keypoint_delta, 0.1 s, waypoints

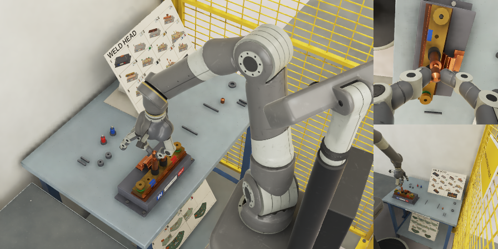R -97 1249 979, -6 100 2, -88 -6 47, 9, tips 0 -17 175, 30 96 176, 0 15 177, -30 96 176. Camera 1446, 0 75 66, 100 0 0

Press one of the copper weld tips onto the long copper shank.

R501509499492500507508501498t500521490i500500500m500467481r500500500
